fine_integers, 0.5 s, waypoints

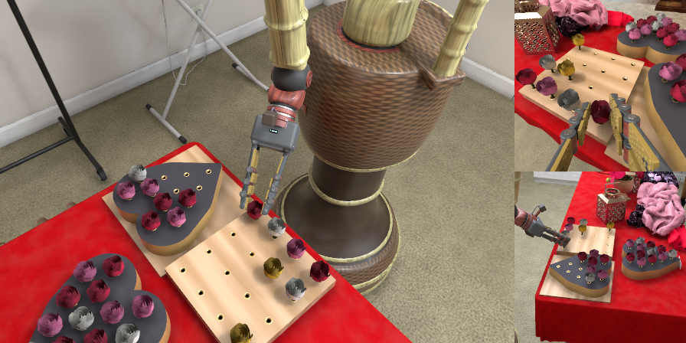R 415 286 78, 47 64 -60, 81 -59 0, 31. Camera 561 750 747, -19 -62 -76, -96 29 0
41533,28551,7785,-22316,-11294,-11104,3076

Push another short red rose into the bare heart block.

42668,27618,11443,-22410,-11212,-11123,2679
